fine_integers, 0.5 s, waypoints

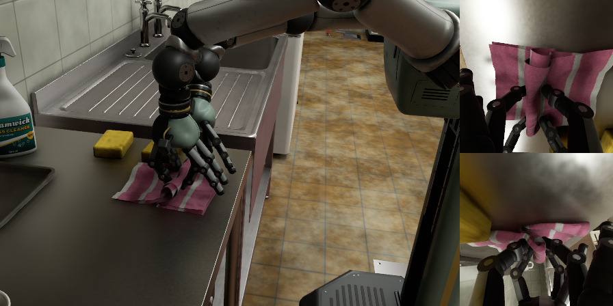R 581 345 35, 1 65 -76, -100 6 4, 14, tips 0 -20 145, 23 95 136, 0 12 147, -23 95 135. L 586 416 34, -2 2 -100, 100 -8 -3, 11, tips 0 17 144, 23 -95 135, 0 -11 146, -23 -91 138. Camera 381 1247 529, 11 -89 -45, -99 -14 4
58148,34492,3533,-17470,18767,6854,1402,0,-1966,14471,2303,9463,13573,0,1206,14656,-2303,9472,13546,58626,41561,3418,-22863,-21138,110,1080,0,1714,14447,2303,-9496,13550,0,-1136,14602,-2303,-9139,13813

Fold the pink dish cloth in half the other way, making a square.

58542,34501,3877,-17472,18776,6854,3835,0,-2866,14471,2303,10397,12752,0,2770,14637,-2303,10287,12919,59067,41551,3657,-22874,-21139,106,3808,0,2914,14447,2303,-10296,12950,0,-2685,14629,-2303,-10292,12937
